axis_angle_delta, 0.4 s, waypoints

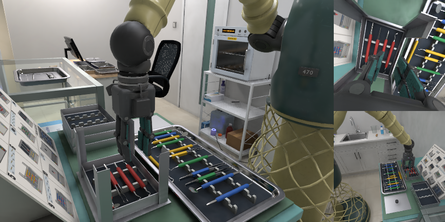R 836 -159 108, 0 0 -100, -98 21 0, 38. Camera 1110 223 375, -66 -67 -35, -72 69 3

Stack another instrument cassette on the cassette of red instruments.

position: -0.7 -5.9 5.9; rotation: 0.01 0.02 1.00 15.9; gripper: 7.8
